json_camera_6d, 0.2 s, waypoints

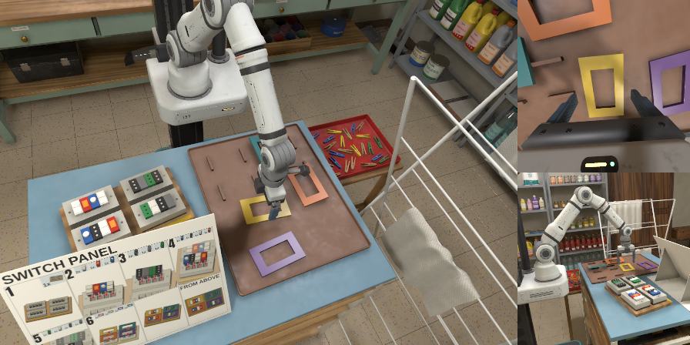R 24 85 1026, -10 58 81, 28 80 -53, 99. Base. Camera 1779, 10 -58 -81
{"arm": {"position": [0.024, 0.085, 1.026], "rotation": [0.955, -0.169, 0.243, 0.277, 0.800, -0.533], "gripper": 0.099}, "base": [0.000, 0.000, 0.000]}

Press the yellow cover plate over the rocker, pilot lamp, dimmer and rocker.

{"arm": {"position": [0.023, 0.088, 1.031], "rotation": [0.955, -0.171, 0.242, 0.278, 0.799, -0.533], "gripper": 0.099}, "base": [0.000, 0.000, 0.000]}
